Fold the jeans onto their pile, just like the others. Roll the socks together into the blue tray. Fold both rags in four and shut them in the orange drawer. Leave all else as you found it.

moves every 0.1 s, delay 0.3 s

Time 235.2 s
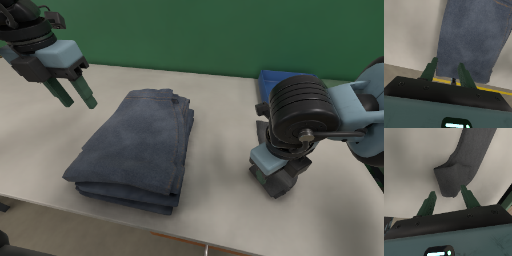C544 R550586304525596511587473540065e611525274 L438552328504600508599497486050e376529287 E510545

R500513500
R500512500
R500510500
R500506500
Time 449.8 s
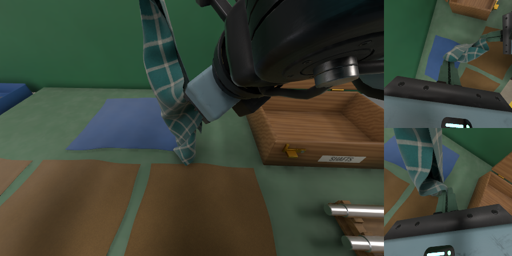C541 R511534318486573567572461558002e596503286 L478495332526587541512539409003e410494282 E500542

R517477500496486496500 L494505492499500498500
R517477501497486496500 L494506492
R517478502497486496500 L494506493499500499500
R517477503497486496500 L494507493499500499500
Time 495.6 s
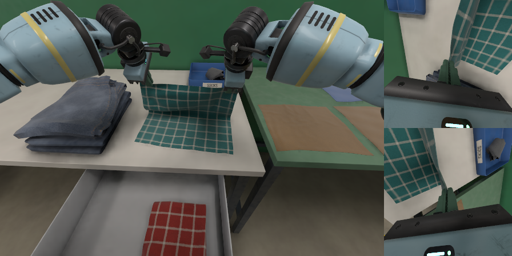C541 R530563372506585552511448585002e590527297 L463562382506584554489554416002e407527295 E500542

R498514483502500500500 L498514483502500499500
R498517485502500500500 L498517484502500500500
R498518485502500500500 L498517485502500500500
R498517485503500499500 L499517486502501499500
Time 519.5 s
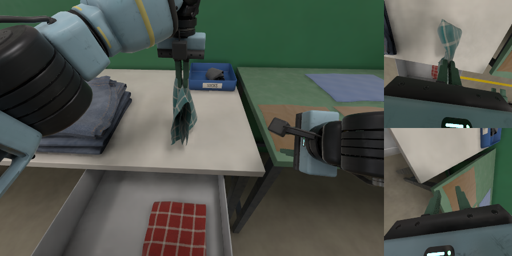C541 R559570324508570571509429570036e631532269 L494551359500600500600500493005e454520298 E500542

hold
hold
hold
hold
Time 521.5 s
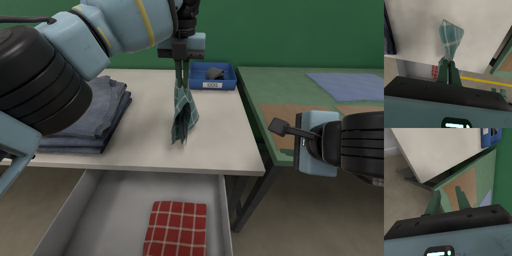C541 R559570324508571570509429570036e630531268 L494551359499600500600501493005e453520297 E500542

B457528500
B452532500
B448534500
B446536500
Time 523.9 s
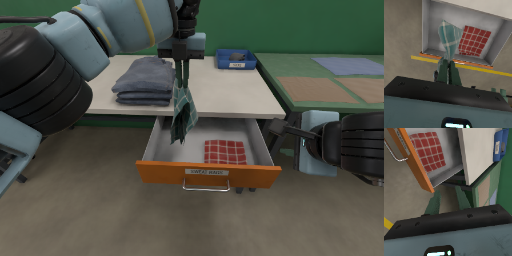C541 R559570324508570571509429570036e631532269 L494551359500600500600500493005e454520298 E500542

hold
hold
hold
hold
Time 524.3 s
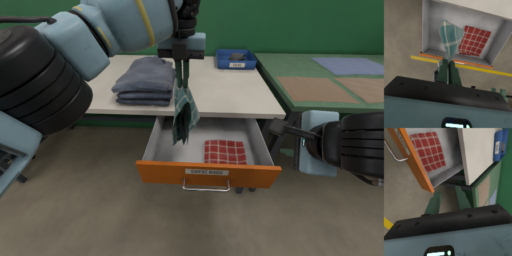C541 R559570324508570571509429570036e631532269 L494551359500600500600500493005e454520298 E500542

hold
hold
hold
hold
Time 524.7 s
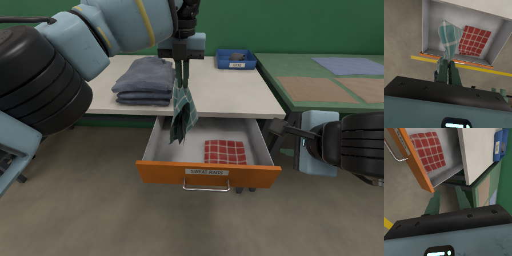C541 R559570324508570571509429570036e631532269 L494551359500600500600500493005e454520298 E500542

hold
hold
hold
hold
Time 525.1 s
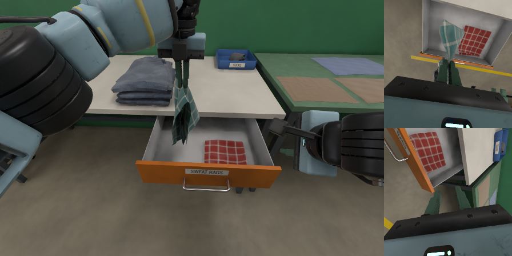C541 R559570324508570571509429570036e631532269 L494551359500600500600500493005e454520298 E500542

hold
hold
hold
hold
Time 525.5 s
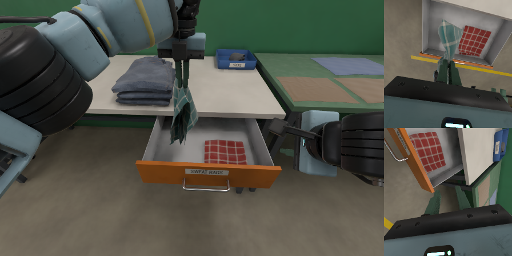C541 R559570324508570571509429570036e631532269 L494551359500600500600500493005e454520298 E500542

hold
hold
hold
hold
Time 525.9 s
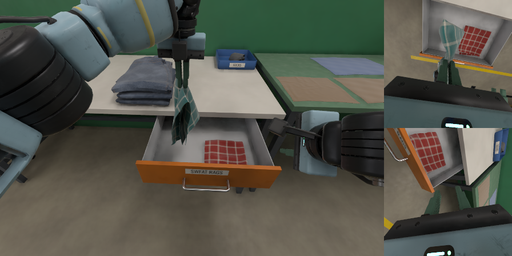C541 R559570324508570571509429570036e631532269 L494551359500600500600500493005e454520298 E500542

hold
hold
hold
hold
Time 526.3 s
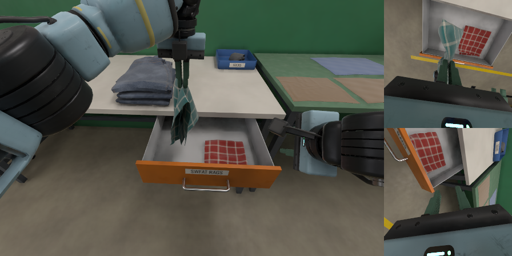C541 R559570324508570571509429570036e631532269 L494551359500600500600500493005e454520298 E500542

hold
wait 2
R499507498499500500500 L483501505
R498514496498499501500 L466503511500499500500
R496518496497499501500 L458505513
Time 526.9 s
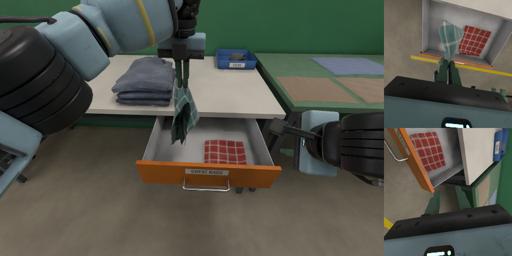C541 R559570324508570571509429570036e631532269 L494551359500600500600500493005e454520298 E500542

R496518496497499500500 L461505512500499500500
R495518495497499500500 L463505510500499500500
R493518494497499501500 L465506508500498500500
R492518495497499501500 L466508507
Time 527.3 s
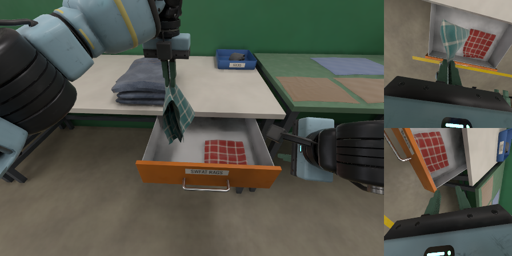C541 R558576323507573568509431572036e631535269 L481552363500600500600500494005e443521300 E500542

R491517495497499501500 L467509506
R491518495497499500500 L467509504
R490518494497499500500e494505509 L466509502500499501500
R490518494497499501500e493504508 L465510501
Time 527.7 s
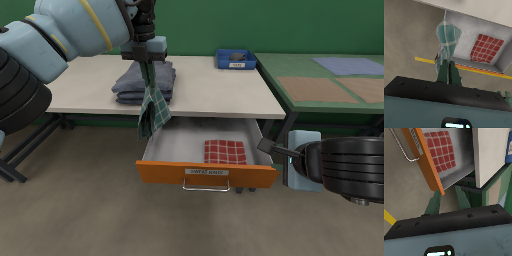C541 R556583321505576565508435575036e629538272 L466555367500600500600500496005e433523301 E500542

R489518494 L466512501499500501500
R488519494 L469514501499500501500
R486519494501499500500 L473514501500500502500
R483520493 L479516501
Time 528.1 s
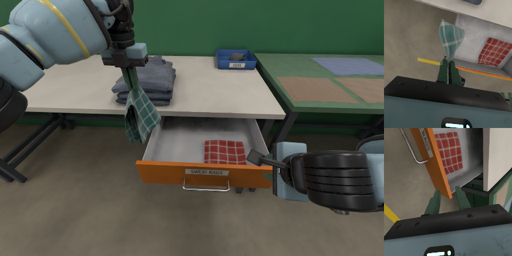C541 R551591319503578562508438578036e625541276 L451560368499600500600501496005e421527300 E500542

R480520492502499499500 L486517500500500501500
R477519492502499499500 L494520500500500502500
R476519492502499499500e473515520 L499523500500500503500
R476519493e471514519 L502528500500500503500
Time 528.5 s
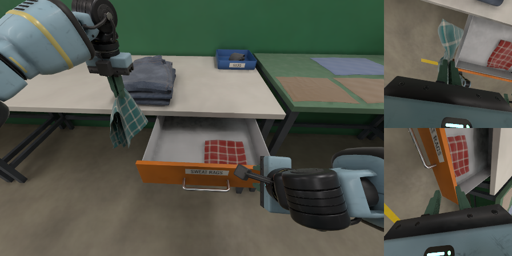C541 R545600316503578563507437577036e618547283 L441566368497600500600503496005e415530299 E500542

R476519494502499500500e472515516 L503529500501500503500
R478517495502499500500 L504529500501500503500
R480515497502499499500 L505525500500500503500
R482513499502499499500 L508522499500500503500
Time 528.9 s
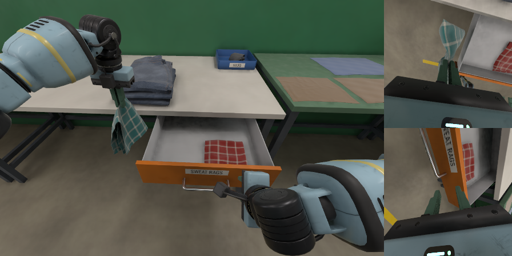C541 R534608313503576565505435576036e606553291 L440577368493600500600507496005e413536299 E500542

R483512500502500500500 L512518499501500503500
R485511500502500500500 L517516499502500504500
R485510500502499500500e479503507 L521514499502500504500
R486510501502499500500e477494509 L523513499501500503500
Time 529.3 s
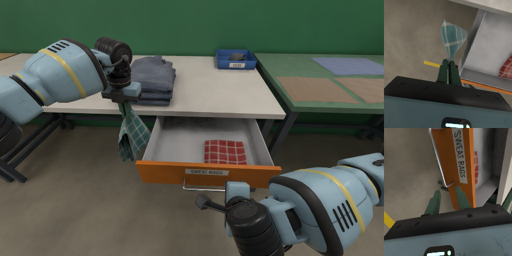C541 R526614312503574568504432574036e597559295 L443587368488599501599512496005e415540300 E500542

R486509502503500500500e478496508 L524513499501500503500
R486508501e479497507 L523513499501500503500
R487508501502500499500e478496507 L522513499501500503500
R488506502502499499500e481497505 L520514499501500502500
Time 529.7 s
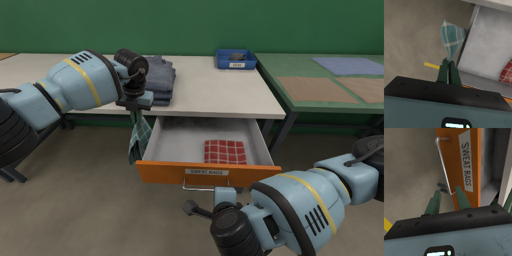C541 R519619312503571570503430571036e588559298 L452593368483599502599517496005e422543301 E500542

R490505502502499500500e487501502 L517513499502500501500
R494503502 L510509499
hold
hold
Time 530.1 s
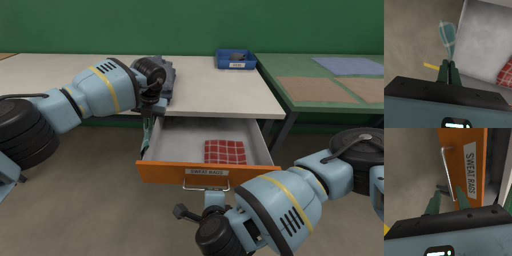C541 R514621313503569572503427569036e580559300 L461599367480598504598521497005e429545302 E500542

hold
hold
hold
R501501500
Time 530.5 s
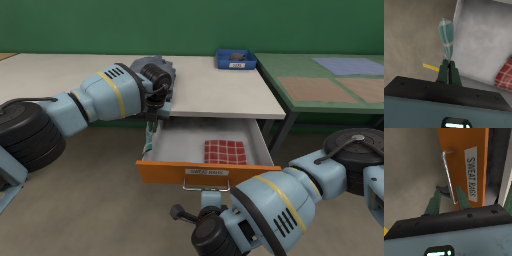C541 R513622313502568573503427568036e579559300 L462601367479598505598521497005e429546302 E500542

hold
hold
hold
L507506500
L513512499501500500500
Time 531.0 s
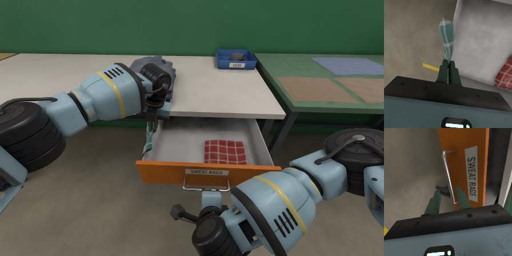C541 R513622313502569573503427568036e580559300 L462601367480598505598521497005e429546302 E500542

L516515499
L515515499501500500500
L515515499502500500500
L514515499
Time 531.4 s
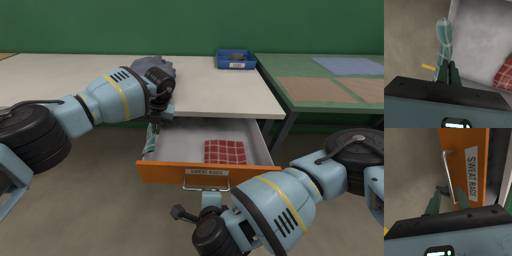C541 R513622313503569573503427568036e580559300 L467605367479598506598521497005e432548302 E500542

L514514499501500500500
L515514500501500500500
L516514500502500499500
L515515499502500498500
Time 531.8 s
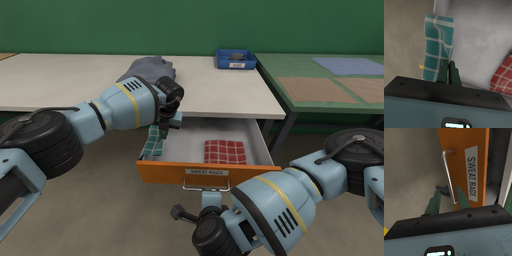C541 R513622313503569573503427568036e580559300 L473611367479598507598521498005e437551302 E500542

L515516499502500497500
L516516499501500497500
L516515499501501497500
L515513499501501498500
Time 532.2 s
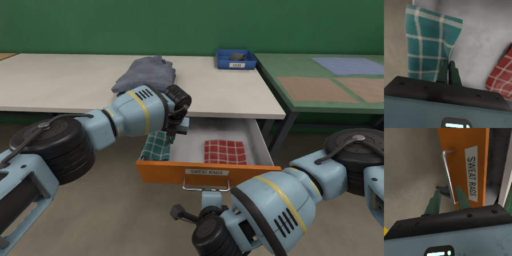C541 R513622313503569573503427568036e580559300 L479618367482598510598519498005e441555302 E500542

L514512500502500498500
L515511499502500498500
L515509499501500498500
L514507499500500498500
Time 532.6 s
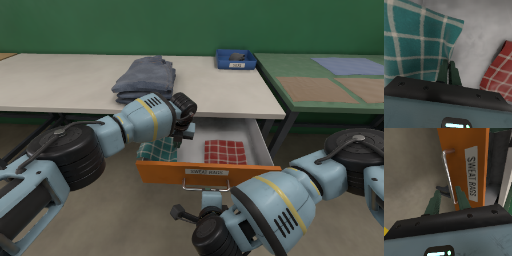C541 R513622313503569573503427568036e580559300 L486624366485598512599515498005e446558301 E500542

L514506499500500497500
L513506499501500498500
L513506499501500498500
L513505499501501498500
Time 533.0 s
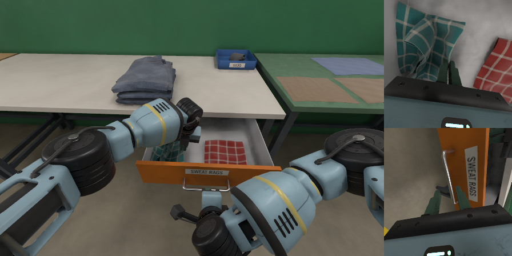C541 R513622313503569573503427568036e580559300 L492627366488599512599512498005e451560300 E500542

L513504500
L513503500500500498500
L513502500501500498500
L511502500501500498500
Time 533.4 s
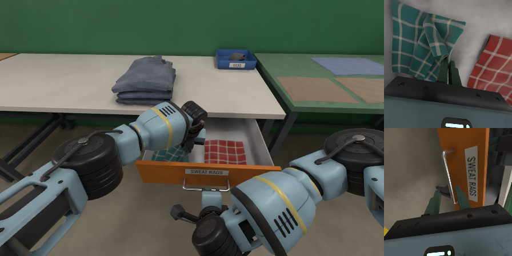C541 R513622313503569573503427568036e580559300 L497629366491599514599510497005e456561299 E500542

L507501499
hold
hold
hold
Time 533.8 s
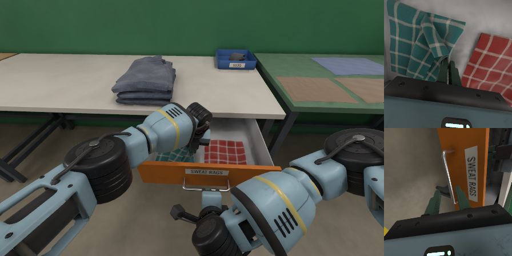C541 R513622313503569573503427568036e580559300 L502630366493599514600507497005e460562298 E500542

hold
L494493501
L487485501499500500500
L483481501
L483482501
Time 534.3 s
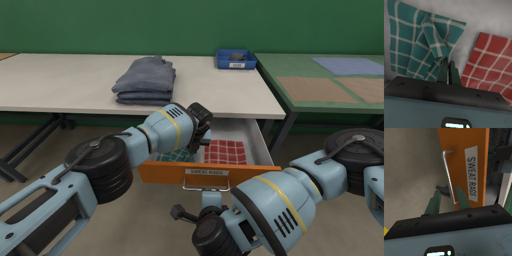C541 R513622313502569573503427568036e579559300 L501629366493599514600507497005e458561298 E500542

L483482501499500500500
L483482501
L481481501498500500500
L480481501497500500500
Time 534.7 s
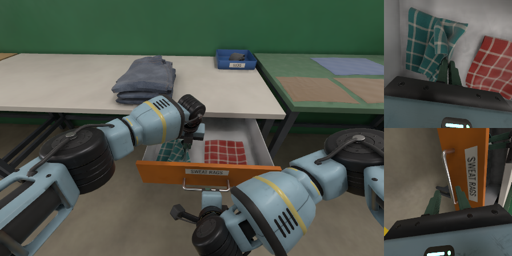C541 R513622313502569573503427568036e580559300 L494621366494599513600507497005e448557301 E500542

L480480501497500499500
L481481500497500499500
L480482501
L481484501498500500500
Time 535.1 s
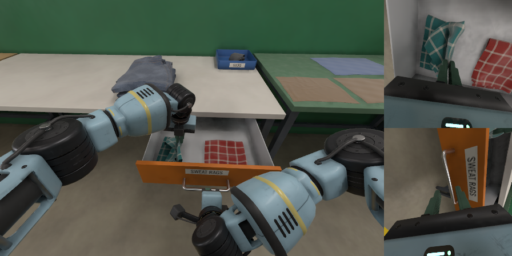C541 R513622313502569573503427568036e580559300 L486613366494599510600506496005e439553302 E500542

L483487501497499499500
L485489501497499498500
L485490501497500498500
L486491501497500498500
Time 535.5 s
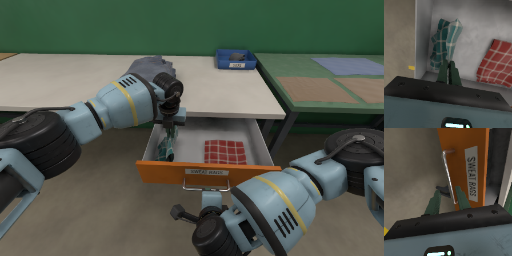C541 R513622313502569573503427568036e580559300 L478606367496600507600505496005e433550302 E500542

L487492501498500498500
L489494500498500498500
L493497500
hold
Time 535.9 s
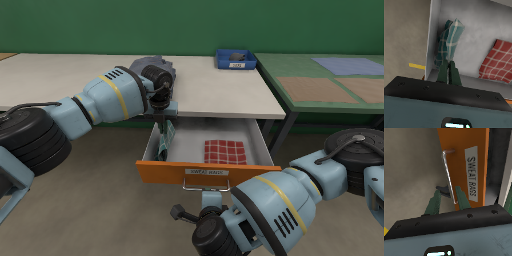C541 R513622313502569573503427568036e580559300 L472602367499600503600501496005e429548302 E500542

hold
hold
hold
hold
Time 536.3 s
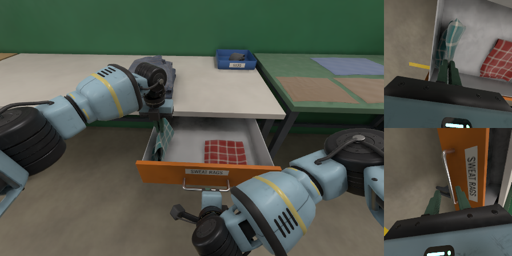C541 R513622313502569573503427568036e580559300 L470601367500600502600500496005e428548302 E500542

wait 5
L506502500500500501500
L513504499501500503500
L516506499502500504500
L515507499502500504500
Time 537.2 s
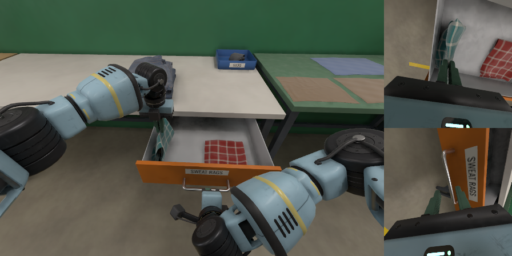C541 R513622313502569573503427568036e580559300 L470601367500600502600501496005e429548302 E500542

L514508499502500504500
L514508499502500503500
L515509499502500502500
L515511500502500501500
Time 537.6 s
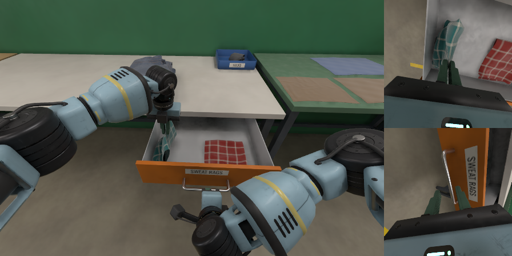C541 R513622313503569573503427568036e580559300 L477604367494600504600506496005e435549303 E500542

L516513500502500500500
L516514499
L516515499502500500500
L515515499502500500500
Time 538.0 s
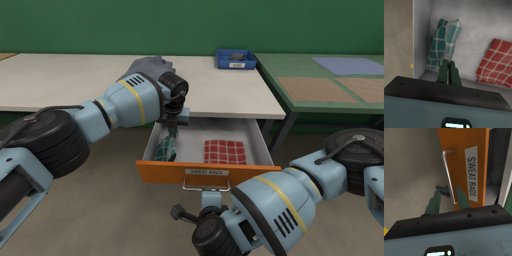C541 R513622313503569573503427568036e580559300 L483608366491599507600509496005e441551302 E500542

L515515499502500500500
L514514500502500499500
L514513499502500499500
L512512499
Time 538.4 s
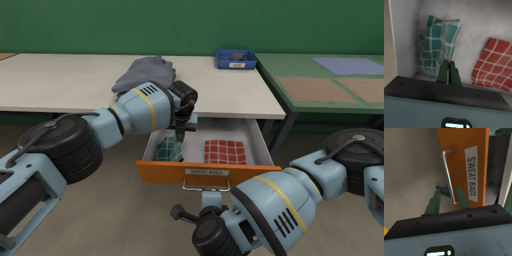C541 R513622313503569573503427568036e580559300 L490615366491599509600509497005e447554302 E500542

L512511499501500499500
L512511500501500498500
L512511500501500498500
L512511499501500498500
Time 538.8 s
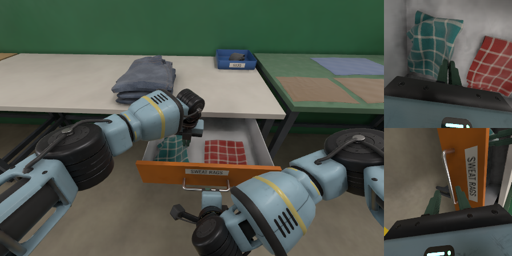C541 R513622313503569573503427568036e580559300 L495620366492599511600508497005e452557300 E500542

L512510499
L510510499501500499500
L510510500501500499500
L508509500501500498500
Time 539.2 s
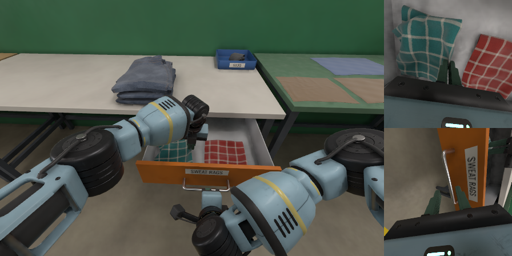C541 R513622313503569573503427568036e580559300 L500625366495599513600505497005e457560299 E500542

L506505500
hold
hold
hold
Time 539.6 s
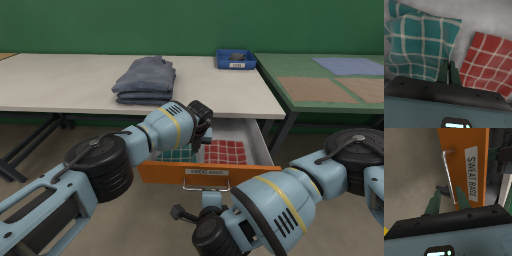C541 R513622313502569573503427568036e580559300 L504629365497599514600503497005e460561298 E500542

hold
L497489500500500499500
L494479500499501498500
L493474501499501497500
L495474500499500497500
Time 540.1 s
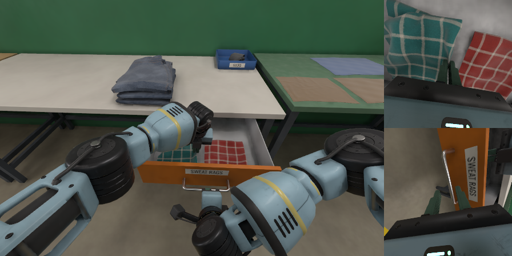C541 R513622313502569573503427568036e580559300 L504629365497599514600503497005e458561298 E500542

L496473500499500497500
L497472500499500497500
L498471500498500496500
L498469501498500496500
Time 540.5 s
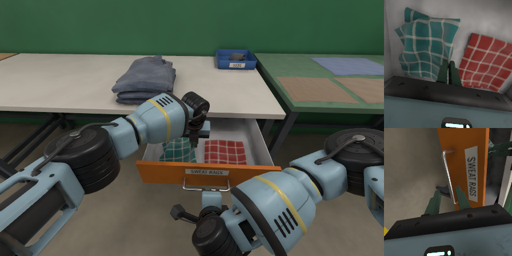C541 R513622313502569573503427568036e580559300 L502618366501599513600499496005e450556301 E500542

L500467501498501496500
L500466500498501496500
L500469500498500496500
L501474500498500496500
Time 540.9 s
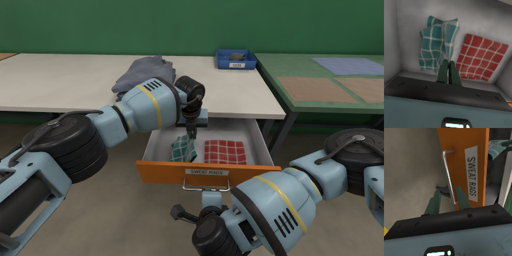C541 R513622313502569573503427568036e580559300 L501605366507599511600493495005e446550302 E500542

L505478500499500496500
L509481500499500495500
L515484499500501495500
L519486499500501495500
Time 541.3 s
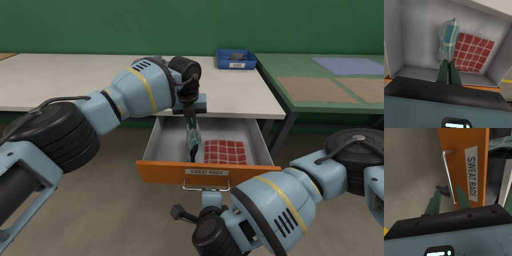C541 R513622313502569573503427568036e580559300 L502592366513599508599487495005e445544303 E500542

L521490499500500494500
L521493499500500494500
L520497499500500495500
L520498499500501495500
